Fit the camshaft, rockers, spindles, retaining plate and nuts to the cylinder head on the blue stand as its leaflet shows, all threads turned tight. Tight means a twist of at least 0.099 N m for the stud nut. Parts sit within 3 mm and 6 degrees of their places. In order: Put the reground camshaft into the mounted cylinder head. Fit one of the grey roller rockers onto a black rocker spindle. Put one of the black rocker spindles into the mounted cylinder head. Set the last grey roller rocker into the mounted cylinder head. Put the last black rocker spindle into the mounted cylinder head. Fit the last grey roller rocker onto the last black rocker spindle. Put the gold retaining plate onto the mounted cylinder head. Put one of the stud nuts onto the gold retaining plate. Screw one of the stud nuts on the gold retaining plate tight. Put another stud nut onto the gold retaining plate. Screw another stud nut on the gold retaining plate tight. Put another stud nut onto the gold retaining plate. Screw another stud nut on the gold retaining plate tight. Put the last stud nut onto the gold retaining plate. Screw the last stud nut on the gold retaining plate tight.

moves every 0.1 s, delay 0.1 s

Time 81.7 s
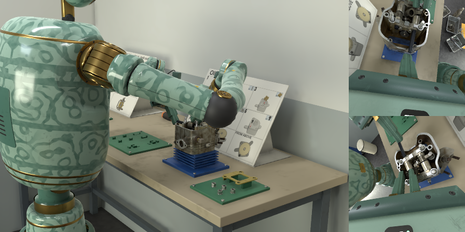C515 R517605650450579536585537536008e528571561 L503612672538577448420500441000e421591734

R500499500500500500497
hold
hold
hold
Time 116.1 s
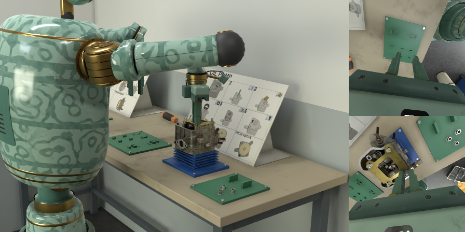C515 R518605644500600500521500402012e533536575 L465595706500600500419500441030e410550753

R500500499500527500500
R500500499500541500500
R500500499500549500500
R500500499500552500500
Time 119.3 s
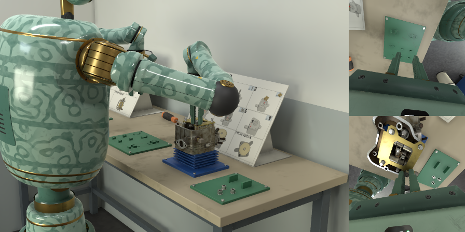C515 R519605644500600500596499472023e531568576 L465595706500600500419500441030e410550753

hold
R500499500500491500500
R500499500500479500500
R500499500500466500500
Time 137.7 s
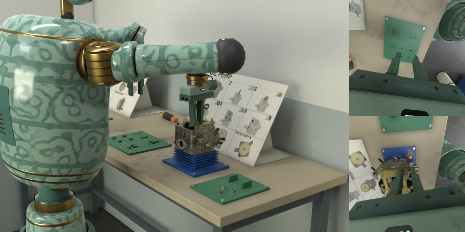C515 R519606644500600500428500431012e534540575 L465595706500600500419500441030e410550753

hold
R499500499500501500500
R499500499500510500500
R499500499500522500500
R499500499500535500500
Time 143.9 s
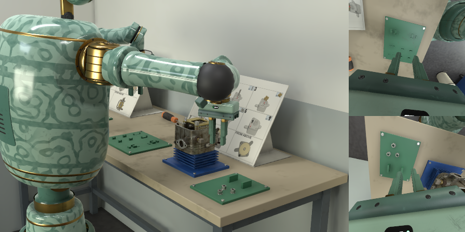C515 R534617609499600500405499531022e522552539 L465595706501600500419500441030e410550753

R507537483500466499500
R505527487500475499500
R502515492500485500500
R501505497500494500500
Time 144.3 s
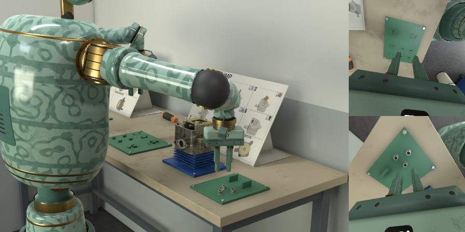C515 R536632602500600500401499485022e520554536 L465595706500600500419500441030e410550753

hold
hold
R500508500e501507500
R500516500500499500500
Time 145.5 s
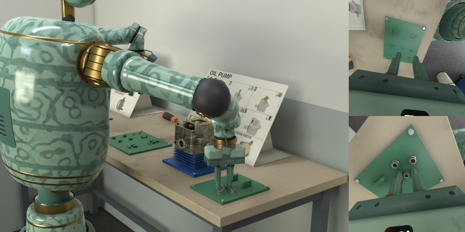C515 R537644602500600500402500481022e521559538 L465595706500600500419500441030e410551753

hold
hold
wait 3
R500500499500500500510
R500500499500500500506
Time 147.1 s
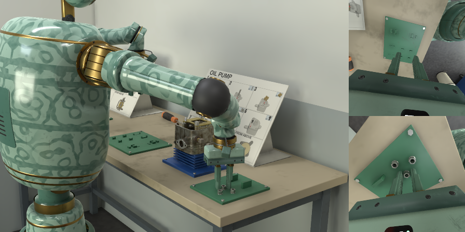C515 R537643602500600500402500481012e521559538 L465595706500600500419500441030e410551753

hold
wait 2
R500488500500499500500
R499474502500495500500
R497462510500481500500
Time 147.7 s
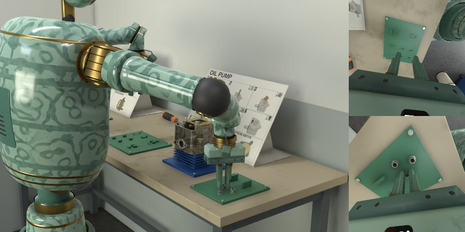C515 R537639602500600500402500480012e521557537 L465595706500600500419500441030e410551753

R496454519499466500500
R495448524499458500500
R493445526499454500500
R493448528499453500500
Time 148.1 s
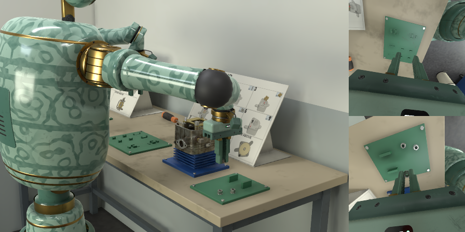C515 R535619611500600501425501433012e524551542 L465595706500600500419500441030e410551753

R492452532499453501500
R491462538499453501500
R489473545499453500500e516478543
R487485551500454500500e514482551
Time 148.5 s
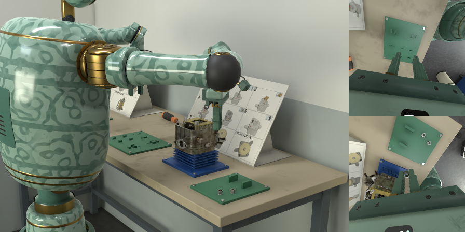C515 R532600626500600500488500401012e531542557 L465595706500600500419500441030e411551753

R486493556500454500500
R486498558501455500500
R486500557501457500500
R488500549501463500500
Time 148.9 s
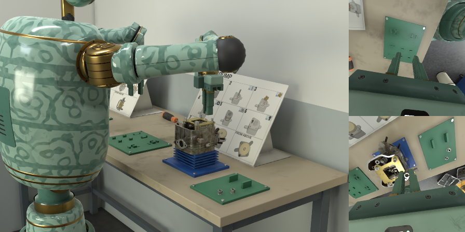C515 R526597651500600499555499416012e534537583 L465596707500600500419500441030e410551753

R490501539501471500500
R494506523501482500500
R498511510501492500500
R500508503501497500500
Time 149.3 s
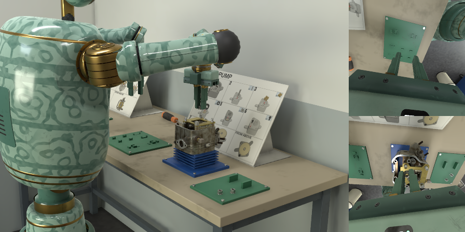C515 R523599665500600499582500442012e533538595 L465595707500600500419500441030e410551753

R500502500
R499500499
hold
hold
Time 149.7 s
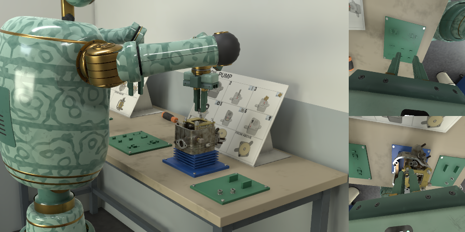C515 R523600665500600500583500444012e533538595 L465595706500600500419500441030e410551753

R500502500
R500504500
R500505499
R500505499
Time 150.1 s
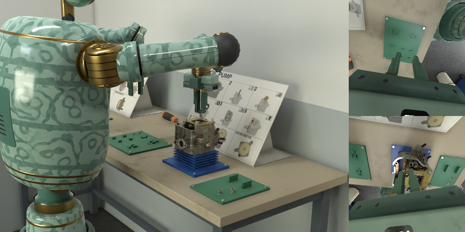C515 R523602665500600500583500444012e533539595 L465595707500600500419500441030e410551753

R500505500
R500506500
R500500500
hold
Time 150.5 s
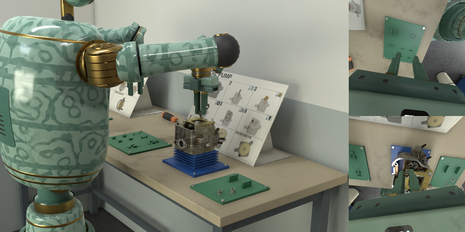C515 R523603665500600500583500443012e533539595 L465596706500600500419500441030e410551753

hold
hold
hold
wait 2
R499502500
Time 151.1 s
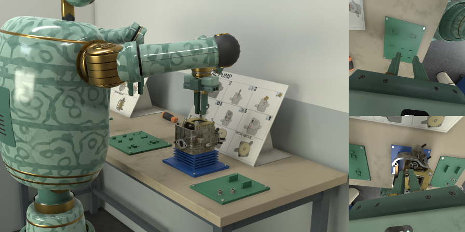C515 R523603665500600500583500444012e533539595 L465595706500600500419500441030e410551753

R500504500
R499506499
R499506499
R499505499
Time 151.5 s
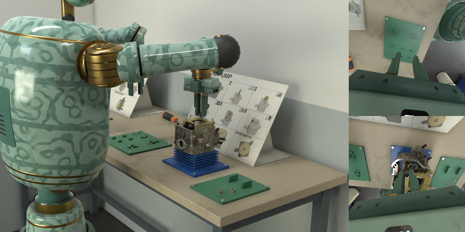C515 R523605665500600500583500444012e533540595 L465595706500600500419500441030e410551753

R498507499
R500500500500500500500
R499499499
hold
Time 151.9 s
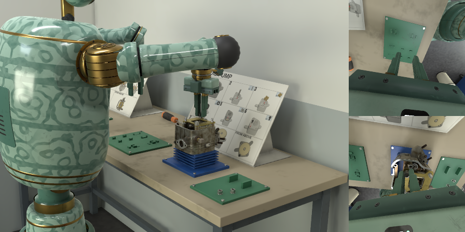C515 R523605665500600500582500443012e533540595 L465595707500600500419500441030e410551753

hold
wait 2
R499499499500502500500
R498499499500511500500
R498499499500523500500
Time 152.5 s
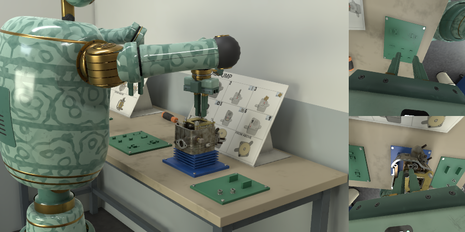C515 R523605665500600500580500441012e533540595 L465595707500600500419500441030e410551753

R498499499500536501500
R498499499500547501500
R498499499500551501500
R498499499500552501500
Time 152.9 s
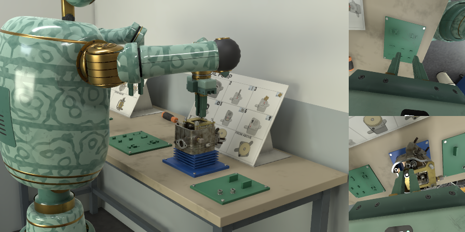C515 R523605665500600500524500403012e533543595 L465595707500600500419500441030e410551753

R498499499500552500500
R498499500500552500500e500513500
R498499500501553501500
R498499500501553501500
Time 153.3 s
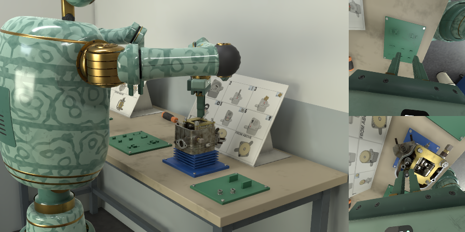C515 R523605665500600499457500410012e533548595 L465595706500600500419500441030e410551753

R498500500501553501500
R498500500501552500500
R498499500500552500500
R498499500500552501500
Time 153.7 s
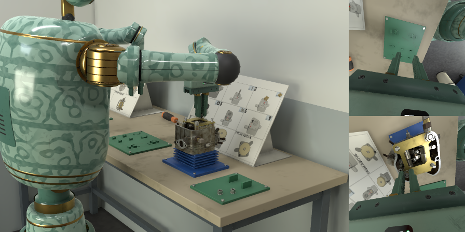C515 R523605665500600500405500468012e533552595 L465595706500600500419500441030e410551753

R498500500501552501500e499516500
R498500500501553500500
R499500500500554500500
R499500500500552501500
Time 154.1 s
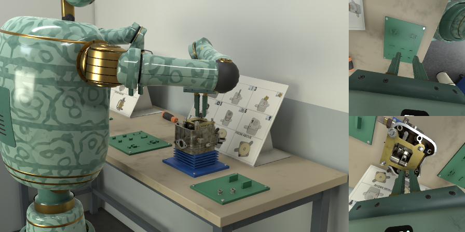C515 R523605665500600500411500545012e533558595 L465595706500600500419500441030e410551753

R499500500501553501500
R499500500501552500500
R499500500500552500500e499503500
R499500500500553501500e500497500
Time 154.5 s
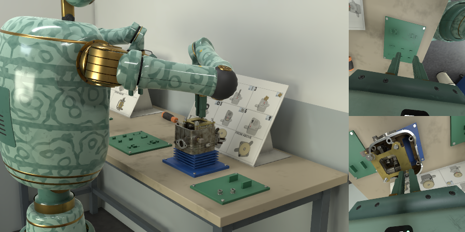C515 R523605665500600500470500595012e532562595 L465595706500600500419500441030e410551753

R499500500500553501500
R499500499500551500500e500502500
R499500499500552500500e501498499
R499500499500552501500e500499500
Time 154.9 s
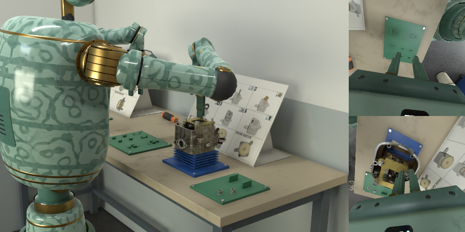C515 R523605665500600500547500588012e532562595 L465596706500600500419500441030e410551753

R499500499500552501500e500501500
R499500499500552500500e500499500
R499500499500552500500
R499500499500550501500
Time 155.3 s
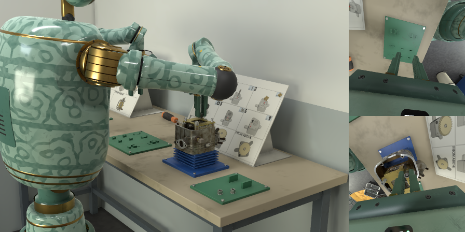C515 R523605665500600500596500528012e532562595 L465595707500600500419500441030e410551753

R499500499500541501500
R498500499500529500500
R498500499500515500500
hold
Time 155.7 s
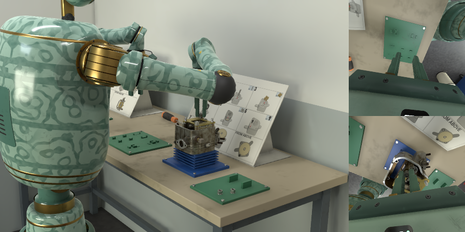C515 R523605665500600500596500472012e531565596 L465595707500600500419500441030e410551753

hold
R499499499500500500500
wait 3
R499499499500500500500
hold
hold
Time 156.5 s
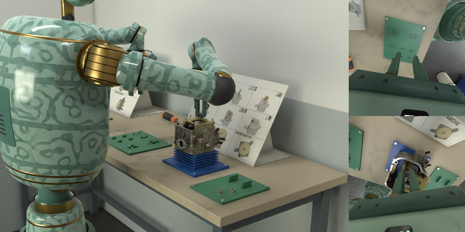C515 R523605665500600500596500471012e531566596 L465595707500600500419500441030e410551753

hold
R499499499500499500510
R499499499500499500509
hold
R500500500500493500500
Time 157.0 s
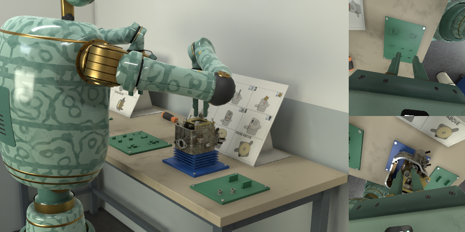C515 R523605665500600500596500472021e531566596 L465595706500600500419500441030e410551753

R499500500500482500500
R499499500500468500500
R499499500500456500500
R500499500500449500500
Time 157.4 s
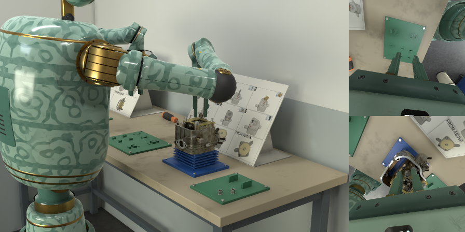C515 R523605665500600500598500518021e532562595 L465595706500600500419500441030e410551753

R500499500500448500500
R500499499500447500500
R500499499500448500500
R500499500500448499500
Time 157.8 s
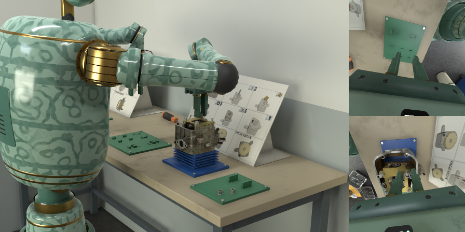C515 R523605665500600500556501583021e533556595 L465595706500600500419500441030e410551753

R500500500500447499500
R499500500500448500500
R500499500500448500500
R500499500500448500500
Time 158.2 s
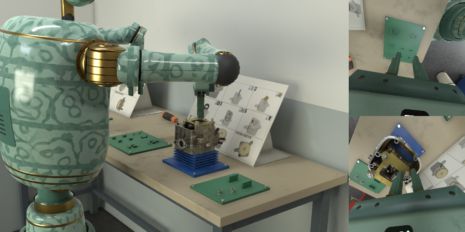C515 R523605665500600500479500598021e533550595 L465595706500600500419500441030e410551753

R500499499500448500500
R500499499500447500500
R499499500500447500500
R499499500500448500500e500494500
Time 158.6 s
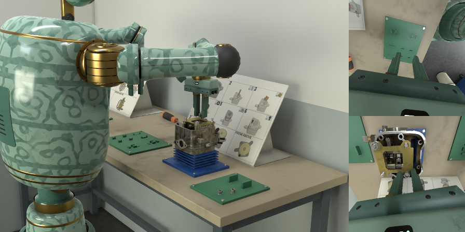C515 R523605665500600500415500552021e533545595 L465595706500600500419500441030e410551753

R500500500500448500500
R500500500500448500500
R499499500500447500500
R499499499500447500500
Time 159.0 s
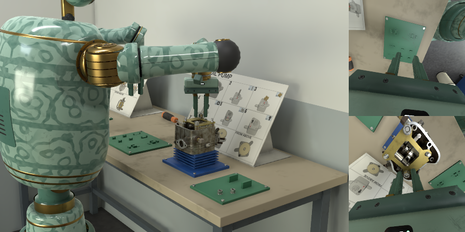C515 R523605665500600500403500475021e533542595 L465595706500600500419500441030e410551753

R500499499500448500500
R500499500500448500500
R500500500500448500500
R500500500500448500500
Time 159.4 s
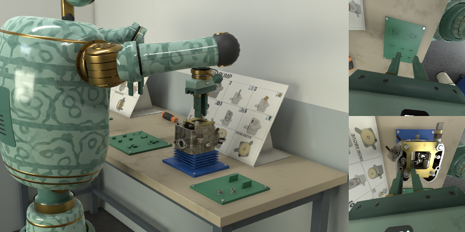C515 R523605665500600500459500409021e533538595 L465595706500600500419500441030e410551753

R500499500500448500500
R499499499500454500500
R499499499500465499500
R500499500500479499500
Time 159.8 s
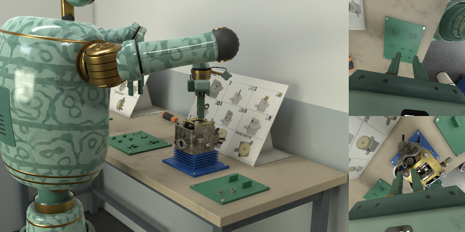C515 R523605665500600500517500401021e532535596 L465595706500600500419500441030e410551753

R500500500500492500500
hold
R500499499500500500479
hold
